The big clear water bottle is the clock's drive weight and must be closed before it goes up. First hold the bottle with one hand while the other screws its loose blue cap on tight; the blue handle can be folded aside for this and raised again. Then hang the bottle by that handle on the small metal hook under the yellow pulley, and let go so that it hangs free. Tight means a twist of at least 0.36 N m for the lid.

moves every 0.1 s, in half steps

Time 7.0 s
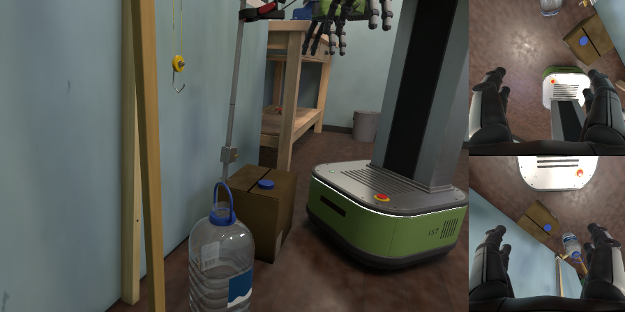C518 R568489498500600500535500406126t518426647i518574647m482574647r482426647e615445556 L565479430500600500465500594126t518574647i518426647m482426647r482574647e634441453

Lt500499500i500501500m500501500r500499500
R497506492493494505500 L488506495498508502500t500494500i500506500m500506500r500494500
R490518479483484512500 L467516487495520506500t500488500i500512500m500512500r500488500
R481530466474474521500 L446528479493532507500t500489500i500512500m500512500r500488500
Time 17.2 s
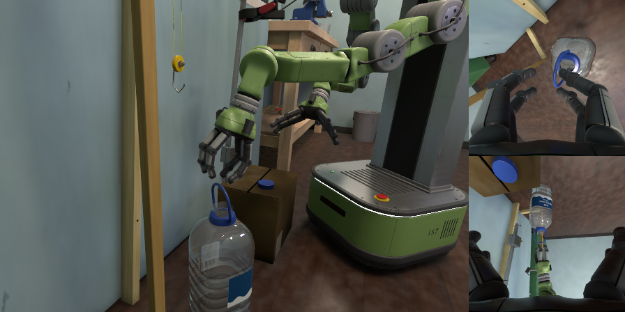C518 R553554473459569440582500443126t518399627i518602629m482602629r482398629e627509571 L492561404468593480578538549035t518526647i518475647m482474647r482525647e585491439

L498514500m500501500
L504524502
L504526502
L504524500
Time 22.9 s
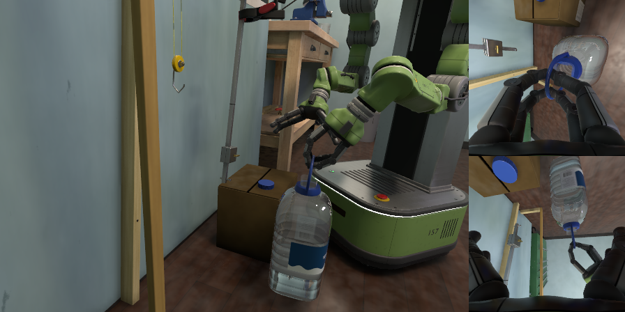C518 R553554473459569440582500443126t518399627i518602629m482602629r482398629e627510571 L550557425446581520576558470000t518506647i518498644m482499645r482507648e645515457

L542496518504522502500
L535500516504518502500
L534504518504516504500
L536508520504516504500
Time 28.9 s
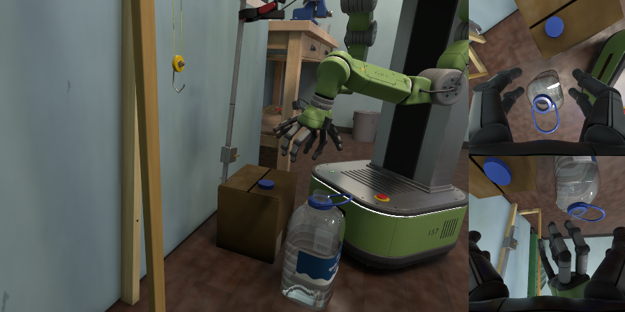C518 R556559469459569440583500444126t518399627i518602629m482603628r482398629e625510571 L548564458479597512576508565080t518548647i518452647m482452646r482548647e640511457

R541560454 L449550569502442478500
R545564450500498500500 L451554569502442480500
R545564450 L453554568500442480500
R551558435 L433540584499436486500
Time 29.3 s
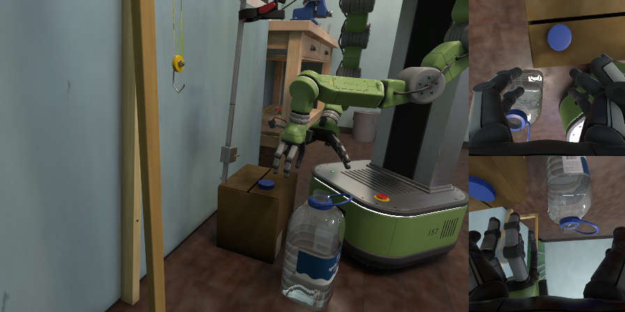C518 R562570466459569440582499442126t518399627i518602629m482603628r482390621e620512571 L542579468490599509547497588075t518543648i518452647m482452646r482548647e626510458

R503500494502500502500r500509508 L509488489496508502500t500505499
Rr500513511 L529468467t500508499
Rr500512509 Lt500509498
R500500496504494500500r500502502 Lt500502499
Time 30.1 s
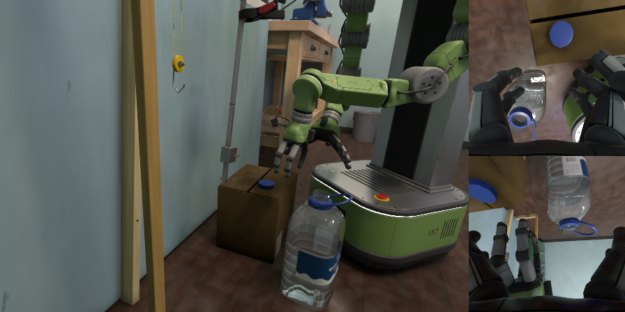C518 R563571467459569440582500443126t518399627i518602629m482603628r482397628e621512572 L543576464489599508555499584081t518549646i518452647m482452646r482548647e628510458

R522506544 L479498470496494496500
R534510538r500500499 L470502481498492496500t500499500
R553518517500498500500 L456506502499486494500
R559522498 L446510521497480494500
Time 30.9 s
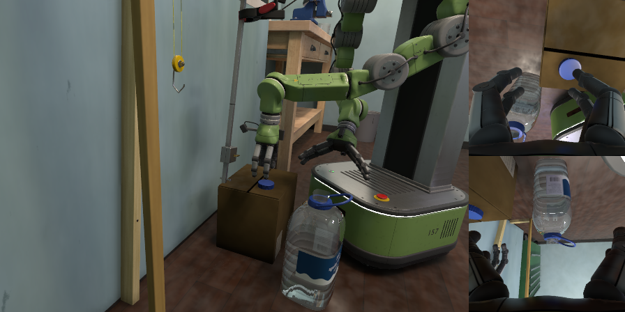C518 R578580464460569440584501446126t518399627i518602629m482603628r482398629e614512576 L525581471498600503529498596081t518548646i518452647m482452646r482548647e602502461

R479520428 L506516563495468493500
R477518431500498498500 L520518562495470493500
R481514444 L523516553497476494500
R488510461500498500500 L517510536498482496500
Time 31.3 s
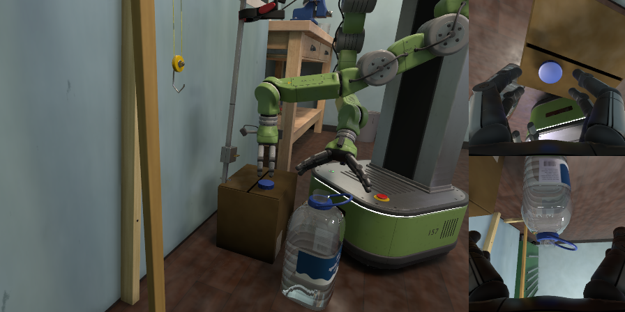C518 R573583451462569439585500447126t518399627i518602629m482603628r482398629e613516562 L528585483503600499509501600081t518548646i518452647m482452646r482548647e599500467

R494504483 L508502517
hold
R502498500
L500498500500500500500
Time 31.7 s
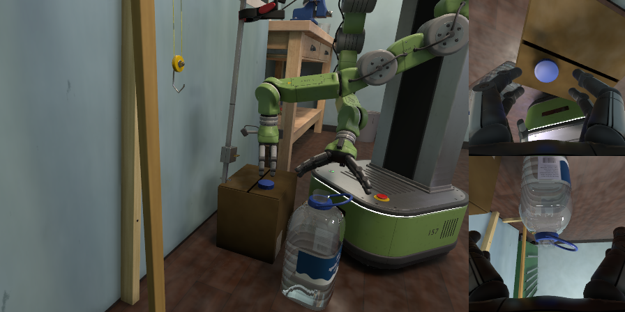C518 R573584449462569439585500447126t518399627i518602629m482603628r482398629e612517559 L529585484503600499507501600081t518548646i518452647m482452646r482548647e599500468

hold
hold
R495516491 L502516498t500495500i500505500m500506500r500495500
R486536479 L502534498
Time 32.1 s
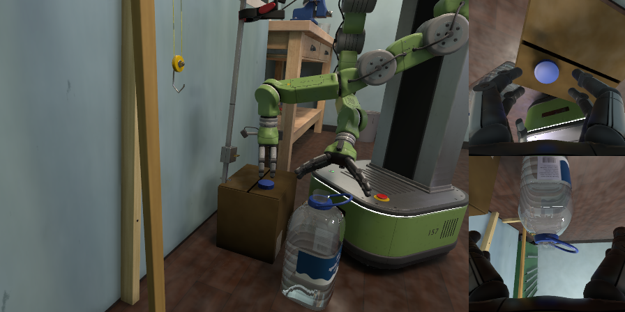C518 R572586448462569439585500447126t518399627i518602629m482603628r482398629e612517558 L529588484503600499507501600076t518546646i518454647m482455646r482546647e598500468

R481552470 L502542498i500505500m500506500
R477562466 L500538498t500497500i500505500m500505500r500495500
R476564463 L502538498t500495500i500505500m500505500r500495500
R478560464 L502536500i500505500m500505500r500495500
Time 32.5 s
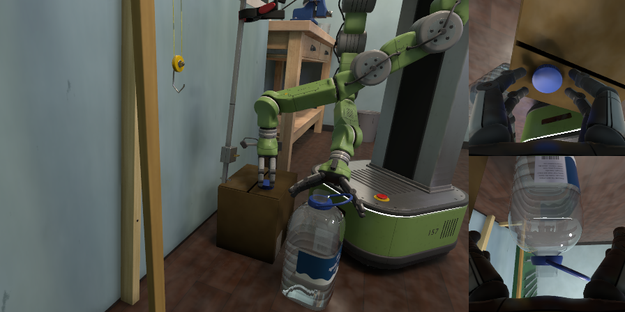C518 R567600440462569439585500447126t518399627i518602629m482603628r482398629e609519546 L529597483504600499507501600065t518541646i518460647m482461646r482540647e595500469

R479552468 L502522500t500495500i500505500m500505500r500495500
R483540470 L500506500t500495500i500505500m500505500r500495500
R486530477 Lt500495500i500505500m500505500r500495500
R490520483 Lt500495500i500505500m500505500r500495500
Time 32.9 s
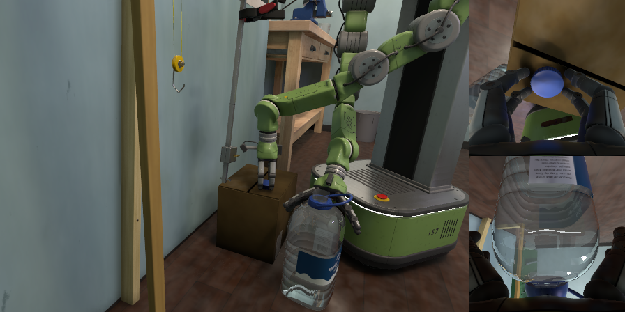C518 R563608434462569439585500447126t518399627i518602629m482603628r482398629e605519533 L529598483503600499507501600054t518535646i518465647m482466646r482535647e594500469

R495510491 Lt500495500i500505500m500505500r500495500
Lt500495500i500505500m500504500r500495500
Lt500495500i500505500m500505500r500495500
Lt500495500i500505500r500495500
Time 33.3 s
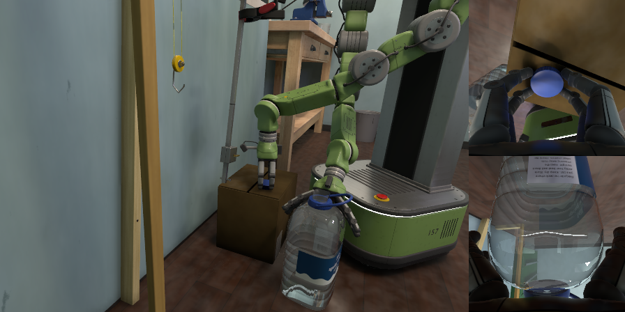C518 R563609434462569439585500447126t518399627i518602629m482603628r482398629e605519531 L529598484503600499507501600042t518529646i518471647m482470646r482530647e594500469

Lt500495500i500505500m500499500r500500499
Lt500501500i500505500m500499500
Lt500494498i500510497m500511497r500488497
Lt500480493i500529489m500532489r500468489
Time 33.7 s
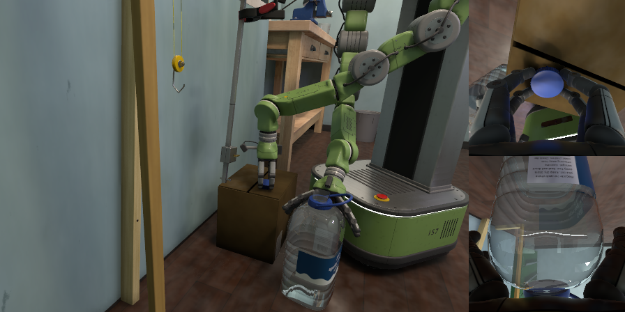C518 R563609434462569439585500447126t518399627i518602629m482603628r482398629e605519531 L529598483503600499507501600036t518527646i518475646m482471646r482529646e594500469

Lt500467486i500543477m500545478r500453477
Lt500466483i500546473m500548474r500450472
Rt500503502i500497502m500496502r500503502 L502496500t499468484
Rt500509507i500490506m500490506r500510506 L502482500m500548474
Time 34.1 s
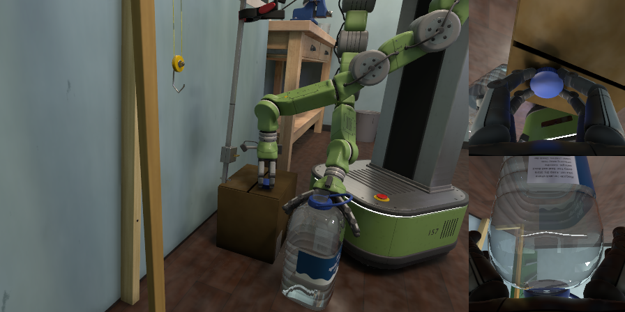C518 R563609434462569439585500447126t518400628i518601630m482600630r482399630e605519531 L529598484503600499507501600031t520523645i518476646m482472646r482527646e594500469

Rt500512510i500487508m500487508r500513508 L502466498e519510494
Rt500512510i500488508m500487509r500513509 L507450489500496500500
Rt500511508i500489507m500488508r500512508 L517444474500494500500
Rt500511508i500488508m500488508r500512508 L529446451500490500500
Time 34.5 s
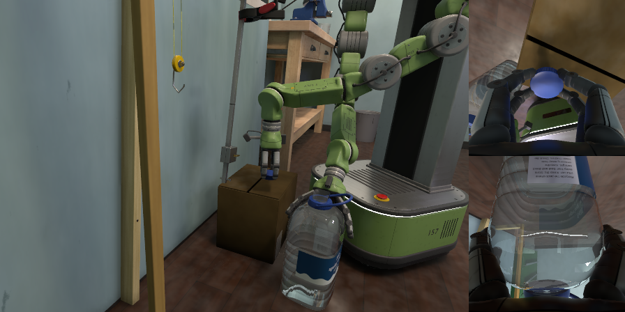C518 R563609434462569439585500447126t518414639i518586639m482585640r482415640e605519531 L532587480502600499504501600031t519523645i518476646m482472646r482527646e601503466

Rt500499499i500487508m500487508r500513508 L543452430500486498500
Ri500492505m500488506r500512506 L550454419500484498500
Rt500504501i500495502m500497501r500503501 L551456415498484498500
Rt500508504i500491503m500492502r500509503 L551458415498484498500
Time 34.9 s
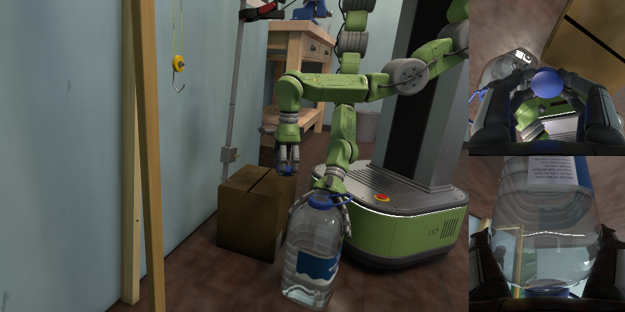C518 R563609434462569439585500447126t519415639i518582642m482578644r482419642e605519531 L542578463502600500492501600031t519523645i518476646m482472646r482527646e615505459

Rt500507504m500494502 L551462415500484498500
Rm500493503r500509504 L551472417500484498500
Rm500495502r500507503 L548486418498484498500
Ri500493503 L546496420498484498500e533508487
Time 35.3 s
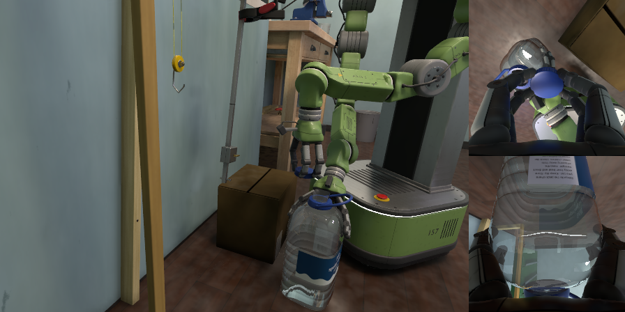C518 R563609434462569439585500447126t519417641i518580642m482577644r482421643e605519531 L553573445502600500480500598031t519523645i518476646m482472646r482527646e626505455

Rt500503502 L542502422498484498500e527510489
L537504433498488498500e521506492
L529502449498490500500e515502495
L517500472e508500497
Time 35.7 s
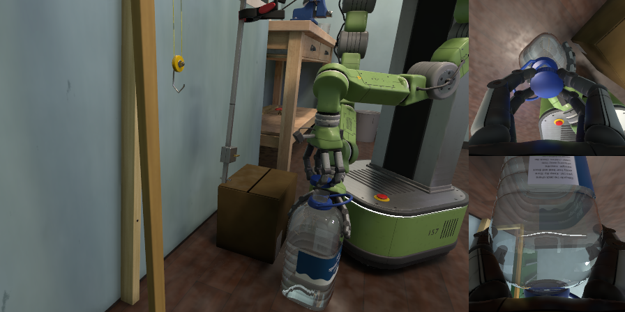C518 R563609434462569439585500447126t519416640i518580642m482577644r482421643e605519531 L560573432503600501472500596031t519522645i518476646m482472646r482527646e631506453

Le502500500
Lt499470485i501545473m501548473r501452473
hold
hold
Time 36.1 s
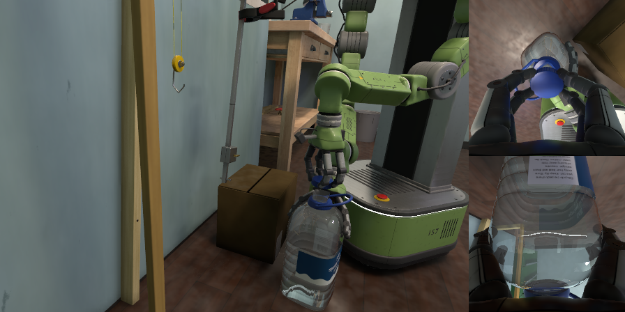C518 R563609434462569439585500447126t519416640i518580642m482577644r482421643e605519531 L560573432503600500472501596031t520522645i518476646m482472646r482527646e632506453

L502506500
L504514502
L506520503
L506522503
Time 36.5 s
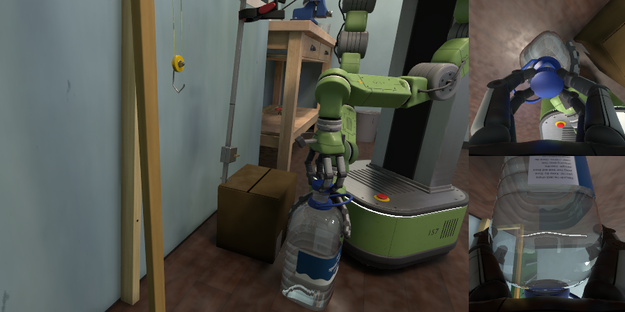C518 R563609434462569439585500447126t519416640i518580642m482577644r482421643e605519531 L561577432503600500472501596031t520523645i518476646m482472646r482527646e632507454

L504520502
L502514500
L500510500
Rt500503502i500492504m500494503r500506503 L500512500t498471486i501545473m501548473r501452473
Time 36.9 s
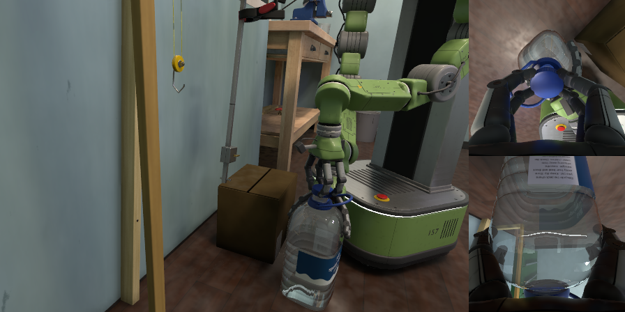C518 R563609434462569439585500447126t519416640i518580642m482577644r482421643e605519531 L561580432503600500472501596031t520523645i518476646m482472646r482527646e632508454

L500510502i501545473m501548473r501452473
L502506502i501545473m501548473r501452473
L502502500i501545474m501548473r501452474
Li501545474m501548473r501452474
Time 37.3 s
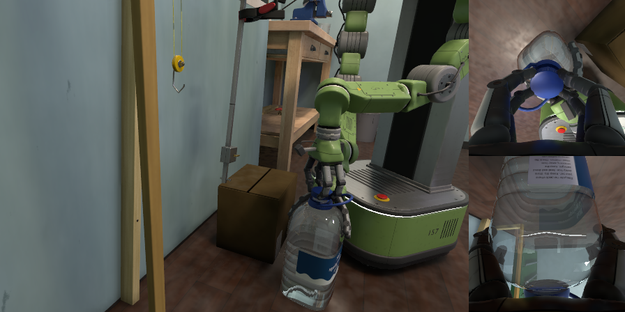C518 R563609434462569439585500447126t519415640i518580643m482577644r482420643e605519531 L561582432503600500472501596031t519523645i518476645m482472645r482527646e632509454

Rt500506502i500493503m500495502r500507503 Li501545474m501548474r501452474
Li501545474m502548474r502452474
L504500502500508500500i502545474m502548474r502452474
L502500502500546500500i502545474m502548474r502452474
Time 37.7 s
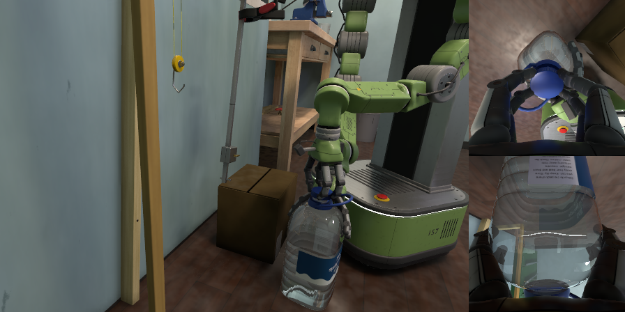C518 R563609434462569439585500447126t519418641i518580642m482577644r482421643e605519531 L561582432503600499478502598031t519523645i518476646m482472645r482527646e632509454

Rt500502502i500492504m500494503r500508504 L504500502502586500500i502545474m502548474r502452474
L504500502502606500500i502545474m502548474r502452474
L504500502500612500500i502545474m502548474r502452474
Rr500507503 L504500502500614500500i502545474m502548474r502452474
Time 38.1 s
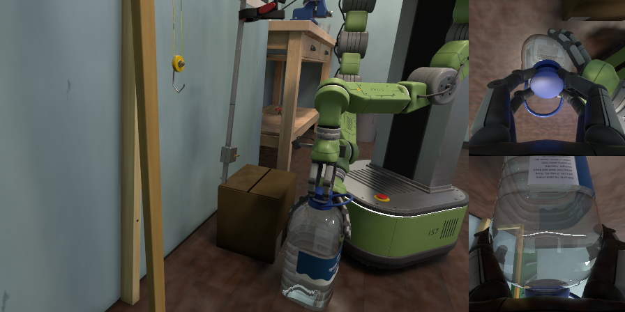C518 R563609434462569439585501447126t519416641i518581642m482578644r482421643e605519531 L561582432502600497552502585031t519523645i518476646m482472645r482527646e633510454

L504500500500612498500i502545474m502548474r502452474
Re498498498 L502500500500612498500i502545474m502548474r502452474e508516503
L502500500500612500500i502545474m502548474r502452474
L502500500500612500500i502545474m502548474r502452474
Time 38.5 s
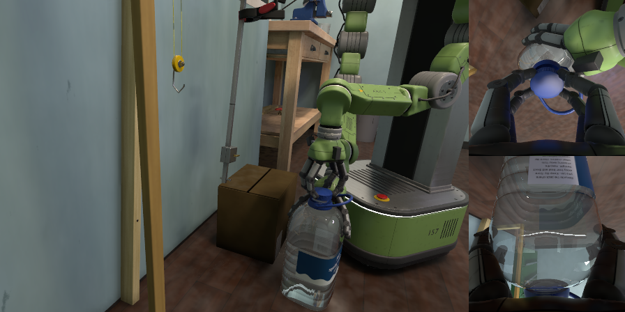C518 R563609434462569439585500447126t519416641i518581642m482577644r482421643e605519531 L561582432499600496598502519031t519523645i518476645m482472645r482527646e635513455

L502500498500612498500i502545474m502548474r502452474
L500500498500610498500i502545474m502548474r502452474
L500500500500610500500i502545474m502548474r502452474
L500500500500610500500i502545474m502548474r502452474
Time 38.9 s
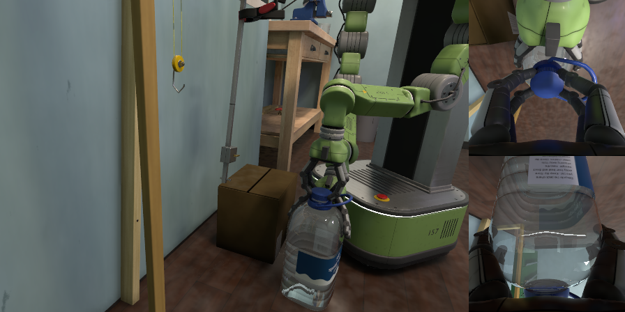C518 R563609434462569439585500447126t519416641i518581643m482577644r482420643e605519531 L561582432497600498581501441031t519523645i518476645m482472645r482527646e637514455

L500500500500612500500i502545474m502548474r502452474
L498500500500612500500i502545474m502548474r502452474
L498500500498610500500i502545474m502548474r502452474
L498500500498610500500i502545473m502548473r502452474
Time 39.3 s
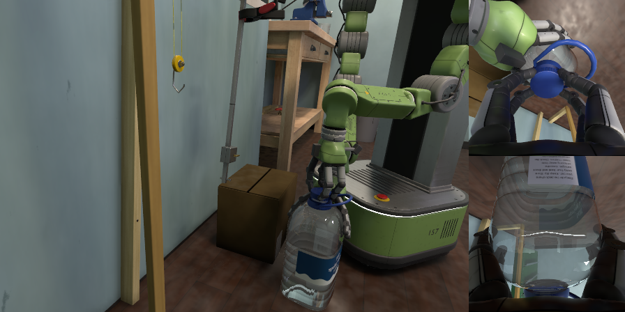C518 R563609434462569439585500447126t519416640i518580643m482577644r482420643e605519531 L562582432496600501511501401031t519523645i518476645m482472645r482527646e637515455

L496500502500610500500i502545473m502548473r502452474
L496500502500612500500i502545474m502548474r502452474
L496500502498612500500i502545474m502548474r502452474
L498500502498610500500i502545474m502548474r502452474
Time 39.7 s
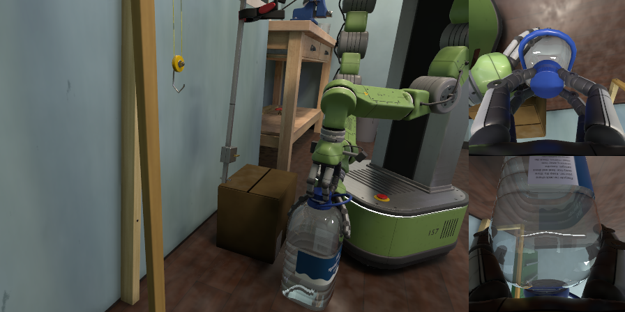C518 R563609434462569439585500447126t519416640i518580643m482577644r482420643e605519531 L561582431499600502434501425031t519523645i518476645m482473645r482527646e635516454

L498500504500606500500i502545474m502548474r502452474
L498500504500586500500i502545474m502548474r502452474
L500500504500564502500i502545474m502547474r502452474
L500500504500548502500i502545474m502547474r502452474
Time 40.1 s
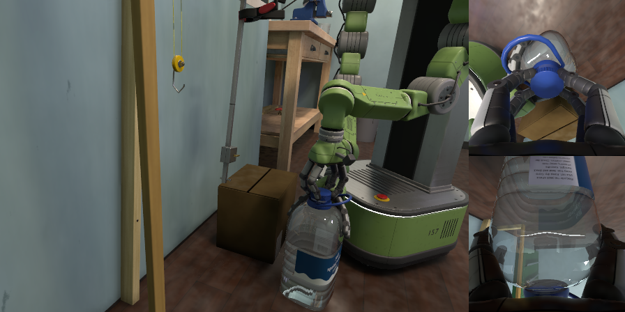C518 R563609434461570440584500446126t519416640i518580643m482577645r482420643e605519531 L561582431500600503404501472031t520523645i518476645m482473645r482528646e634516454

L502500504500538500500i502545474m502547474r502451473
L502500504500524500500i502545474m502547474r502451473
Rt499504502i500494502m500494502 Li502545474m502547474r503451474
Li503545474m503547474r503451474
